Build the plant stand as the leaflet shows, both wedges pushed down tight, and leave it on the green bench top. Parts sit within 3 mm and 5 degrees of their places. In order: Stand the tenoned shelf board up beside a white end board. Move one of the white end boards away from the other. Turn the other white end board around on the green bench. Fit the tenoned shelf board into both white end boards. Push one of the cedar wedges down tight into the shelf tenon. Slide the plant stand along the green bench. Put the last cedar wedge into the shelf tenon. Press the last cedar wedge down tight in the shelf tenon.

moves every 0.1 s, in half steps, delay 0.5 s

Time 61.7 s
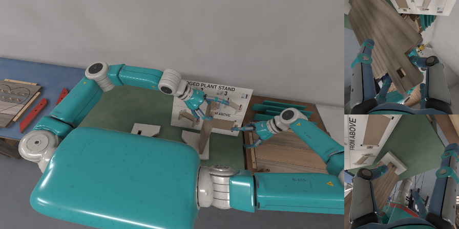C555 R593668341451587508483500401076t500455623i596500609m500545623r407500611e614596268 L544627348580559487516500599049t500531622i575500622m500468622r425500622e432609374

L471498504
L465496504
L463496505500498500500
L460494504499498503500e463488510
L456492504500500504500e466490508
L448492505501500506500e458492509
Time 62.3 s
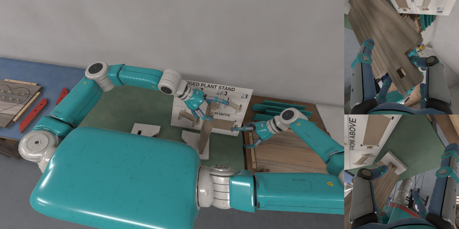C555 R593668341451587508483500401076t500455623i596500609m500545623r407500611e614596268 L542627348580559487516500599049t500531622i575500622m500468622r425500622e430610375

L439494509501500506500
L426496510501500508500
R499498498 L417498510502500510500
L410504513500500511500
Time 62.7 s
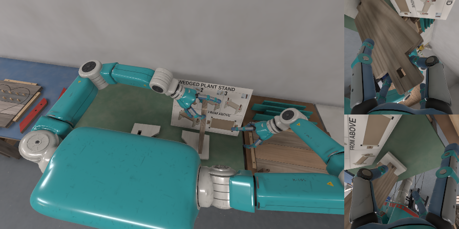C555 R593669341451587508483500401076t500455623i596500609m500545623r407500611e614597268 L535627349580559488515500599049t500531622i575500622m500468622r425500622e424609377

L403508514500500511500
L399514513501500513500
L395522515501500513500
L399528513501502513500
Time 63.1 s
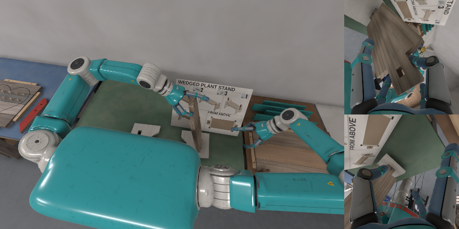C555 R593668341451587508483500401076t500455623i596500609m500545623r407500611e614596268 L520625352576563488515500599049t500531622i575500622m500468622r425500622e409607379

L399534513501502513500
L403542514501500513500
L405548513502500514500
L409554511501500513500
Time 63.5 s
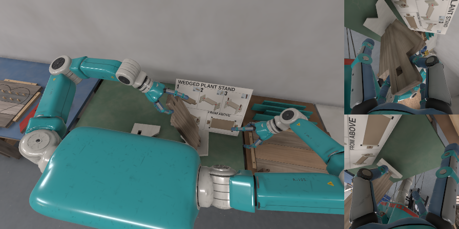C555 R593668341451587508483500401076t500455623i596500609m500545623r407500611e614596268 L499627355572569489515500599049t500531622i575500622m500468622r425500622e390608379

L413560510501500513500e420518456
L415566511501502513500e425514452
R496498500 L422570510501502513500e436518454
R473504503 L428574509501500513500
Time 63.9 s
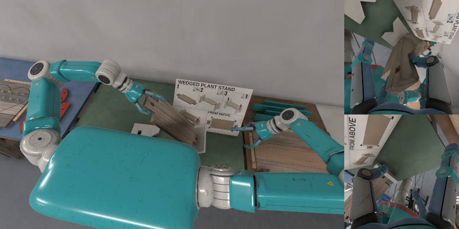C555 R593668341451587508483500401076t500455623i596500609m500545623r407500611e614596268 L477635358566575490515500599049t500531622i575500622m500468622r425500622e370612373

R444510507 L431578508501500513500
R422516510 L440580507500500511500
R412518512 L449580507502500510500
R407518512 L455576506502500510500
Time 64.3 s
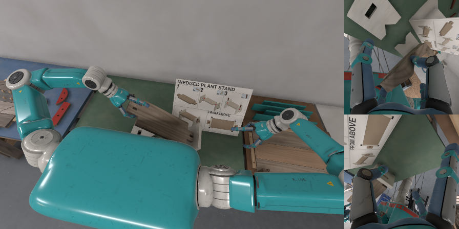C555 R593668341451587508483500401076t500455623i596500609m500545623r407500611e614597268 L458649361559580491515500599049t500531622i575500622m500468622r425500622e353616363

R407518512500498500500 L463568505501500508500
R409518511 L471556504501500506500
R407520512e508550553 L477550503501502506500
R407520512 L484544503
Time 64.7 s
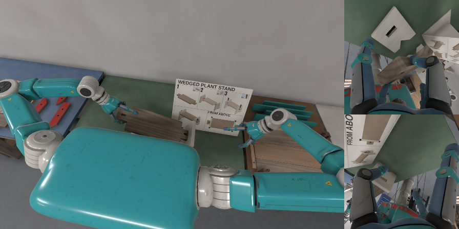C555 R582671342451587508483500401076t500455623i596500609m500545623r407500611e615599270 L445664363553585491515501599049t500531622i575500622m500468622r425500622e345619356

R409518511 L487536501
R422516510 L493520499
R438512507502500499500
R464506503
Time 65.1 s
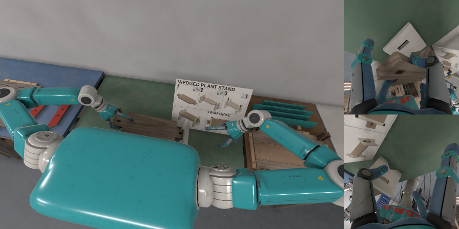C555 R562675345451587508484500401076t500455623i596500609m500545623r407500611e617609277 L437679364548588492515501599049t500531622i575500622m500468622r425500622e341624351

R485502500
R496498500
hold
hold
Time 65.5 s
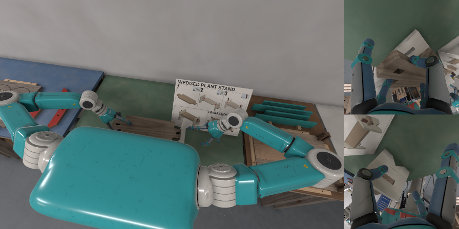C555 R541680348450587508484500401076t500455623i596500609m500545623r407500611e617623293 L434687365546588492516501599049t500531622i575500622m500468622r425500622e340627349

R480508504
R458520509
R445524513500498500500
R445524513
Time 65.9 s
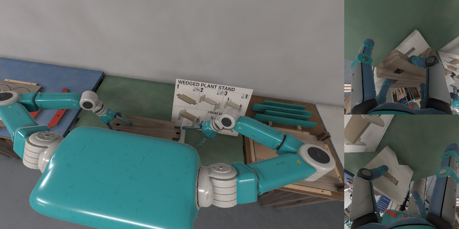C555 R537681349451587508484500401076t500455623i596500609m500545623r407500611e616624295 L434687365546588492516501599049t500531622i575500622m500468622r425500622e340627349

R456518508
R467512505
R475506502 L509496496
R479502502 L522496495
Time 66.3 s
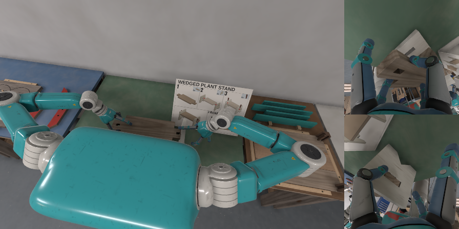C555 R530684351451587508485500401076t500455623i596500609m500545623r407500611e614631303 L434687365546588492516501599049t500531622i575500622m500468622r425500622e340627349

R487498501 L526496495
L525496493
L525496493
R501498497 L524496494
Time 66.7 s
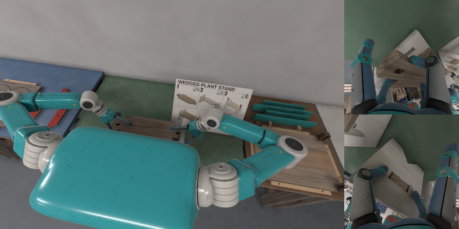C555 R522688352451587507485500401076t500455623i596500609m500545623r407500611e610637310 L434687365546588492516501599049t500531622i575500622m500468622r425500622e341628349

R515498495
R524498494t500500501
R520498496 L499498498
hold
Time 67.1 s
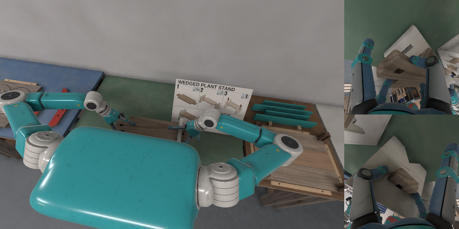C555 R520688353451587507485500401076t500455623i596500609m500545623r407500611e609638311 L439687364546588492516501599049t500531622i575500622m500468622r425500622e344630353

L497498499498500501500
Rt500504500m500496500 L499496498
Rt500512499m500488500
Rm500488500
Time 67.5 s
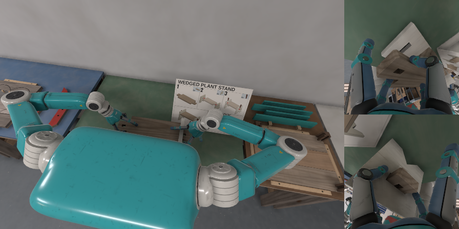C555 R524688352451587508485500401076t500455623i596500609m500545623r407500611e610636309 L442687364546588492516501599049t500531622i575500622m500468622r425500622e346632355

Rt500512500m500488500
Rt500503499m500496499
Rt500511497i498500501m500484495r499500499
Rt500520492i496500503m500471488r501500501
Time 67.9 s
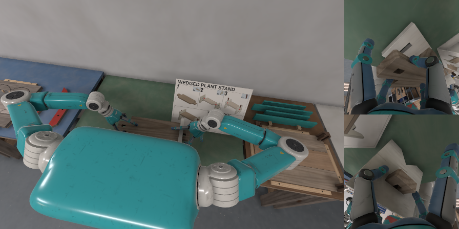C555 R524688352451587507485500401073t500457624i596500609m500543623r407500611e611636308 L441687364546588492516501599049t500531622i575500622m500468622r425500622e346632355

Rt500526488i495500504m500465482r504500503
Rt500525489i495500504m500466483r505500503
Rt500526488i495500504m500465482r505500503
Ri495500504r506500504
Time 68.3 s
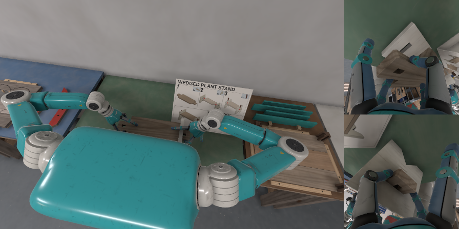C555 R524688352451587508485500401052t500467623i595500609m500533623r407500612e611636308 L441687364546588492516501599049t500531622i575500622m500468622r425500622e346632355

Ri494500504r506500503
Ri494500504r506500503
R503494497i494500504r506500503 L501498497
R513484494i494500503r505500503 L513502499e512502512
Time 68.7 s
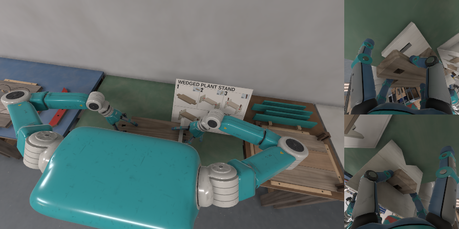C555 R524688352451587507485500401049t500469622i590500614m500532622r413500616e611636308 L441687364546588492516501599049t500531622i575500622m500468622r425500622e346632355

R524474494500502500500 L524510500501502502500
R532474493r504500502 L535524500
R534478492500502500500i497500501 L539540499499502503500
R533484490500504500500i496500502 L540546498499504503500
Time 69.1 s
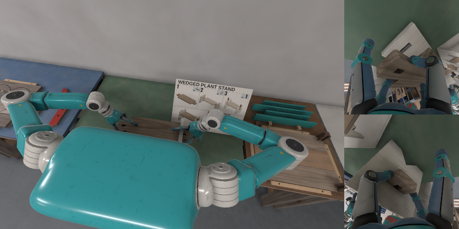C555 R524688352451587507485500401049t500469622i583500618m500532622r420500619e611636308 L442687364546588492516501599049t500531622i575500622m500468622r425500622e346632355

R534488492 L541546500502504504500
R527496493 L536544497
R522500495500502500500 L528540499
R512504497 L515530500501502502500
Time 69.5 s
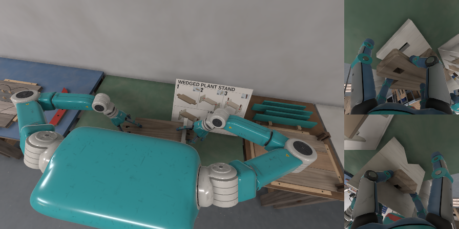C555 R530684351451587508484500401049t500469622i578500620m500532622r424500622e614631302 L449693364545589491517502599049t500531622i575500622m500468622r425500622e353637360

R506508498 L506522499t500482493m500528488
R503506497 L501510497501500502500t500494498m500510497
Lt500501500m500499500
Lt500502500m500498500
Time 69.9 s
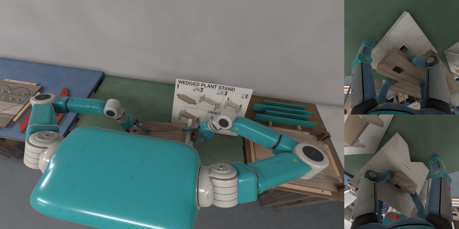C555 R536684350451587509482500402049t500469622i575500622m500532622r425500622e616627297 L457703364544589490519501598049t500531622i575500622m500468622r425500622e361646363

Lt500503500m500497500
Lt500503500m500497500
L499500498t500510500i511500494m500491500r490500495
Lm500492501r489500494
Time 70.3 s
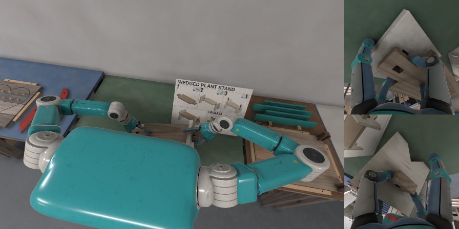C555 R537686350451587509482500402049t500469622i575500622m500532622r425500622e616628296 L458706364543590491519501598053t500533623i575500622m500466622r425500622e363648363

Li520500487r483500489
Li514500490r487500491
Li512500491
Lt500500501r495500496
Li503500498
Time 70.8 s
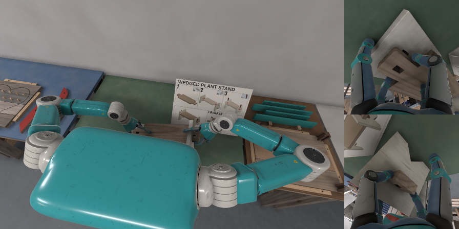C555 R537686350451587509482500402049t500469622i575500622m500532622r425500622e616628296 L458706364543590491519501598065t500540623i578500621m500461622r420500620e363648363

Lr498500498
Li499500501
L497494499
L481474502
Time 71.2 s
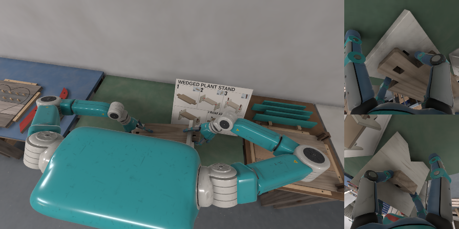C555 R537686350451587509482500402049t500469622i575500622m500532622r425500622e616628296 L458707364543590490519501598073t500544623i596500609m500457623r406500611e363649363

L465450504
L451434508e453440488
L443430509t500501500m500498500e446432480
L431430512501500497500
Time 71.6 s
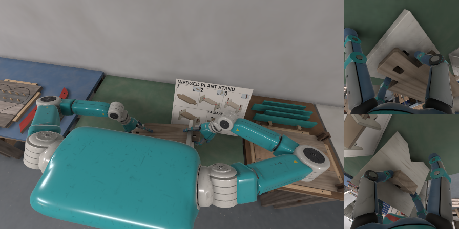C555 R537686350451587509482500402049t500469622i575500622m500532622r425500622e616628296 L458707364543590490519501598073t500544623i597500608m500457623r404500609e363648363

R499492498 L419432515500500496500m500499500
R491470500 L411436517499500494500
R483446501 L407438516
R473426503501500497500e494474527 L405438517498498496500
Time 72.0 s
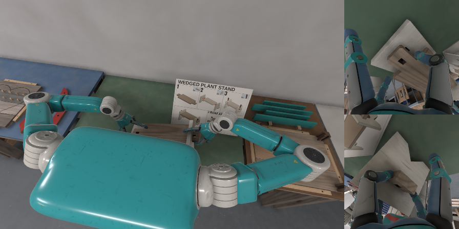C555 R537686350451587509482500402049t500469622i575500622m500532622r425500622e616628296 L449696366543590491519501598073t500544623i597500608m500457623r404500609e356641362

R466418506e492470536 L408440518498498494500
R457412508499500498500e483472551 L419448515499500494500
R451410508499500498500e481474556 L434458513
R448410510e471474565 L461474506
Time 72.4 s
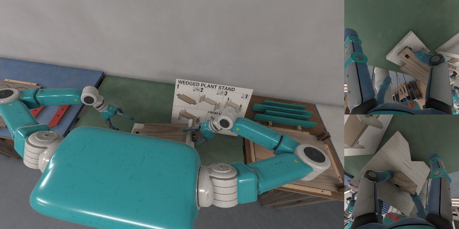C555 R535681350451587509482500402049t500469622i575500622m500532622r425500622e616626297 L429681369546588491519500598075t500544623i597500608m500456623r404500608e338622347

R444414511499500498500e466472572
R438418512499500498500e456470576 Le500498500
R433422512501500497500e452466575
R430428511e442462573
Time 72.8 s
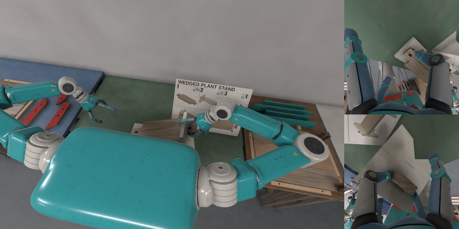C555 R527663351453588509482500402049t500469622i575500622m500532622r425500622e613620307 L412670373549587491518500598075t500544623i597500608m500456623r404500608e331609332

R429432511
R427438512500500500500
R427442512499500498500
R431452512501500497500
